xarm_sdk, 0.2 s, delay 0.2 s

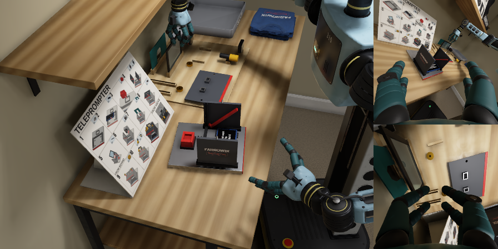R 543 -398 185, 2 5 -100, -81 59 2, 21, tips 19 -19 131, 19 19 131, -19 19 131, -19 -19 131. L 313 292 214, 48 -85 -20, -68 -51 53, 112, tips 19 66 131, 19 -66 131, -19 -66 131, -19 66 131. Base. Camera 521 958 1024, 1 -72 -69, -100 3 -5
right.set_servo_cartesian([543.1, -397.9, 184.9, 179.1, 3.1, -126.2])
right.set_gripper_position(162)
right.move_thumb(18.5, -18.6, 131.2)
right.move_index(18.6, 18.9, 130.8)
right.move_middle(-18.6, 19.0, 131.1)
right.move_ring(-18.6, -19.3, 130.7)
left.set_servo_cartesian([312.9, 291.7, 214.5, 110.7, -55.5, 12.3])
left.set_gripper_position(850)
left.move_thumb(18.6, 66.0, 131.1)
left.move_index(18.6, -66.1, 131.0)
left.move_middle(-18.6, -66.1, 131.0)
left.move_ring(-18.6, 66.1, 131.1)
base.move(0.0, 0.0, 0.0)

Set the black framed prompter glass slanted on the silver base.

right.set_servo_cartesian([576.4, -471.5, 176.9, 179.7, -0.1, -111.9])
right.set_gripper_position(163)
right.move_thumb(18.5, -19.0, 130.5)
right.move_index(18.6, 18.8, 130.8)
right.move_middle(-18.6, 19.4, 131.2)
right.move_ring(-18.6, -18.9, 130.7)
left.set_servo_cartesian([312.9, 291.8, 214.4, 110.7, -55.5, 12.3])
left.move_thumb(18.6, 66.1, 131.0)
left.move_ring(-18.6, 66.1, 131.0)
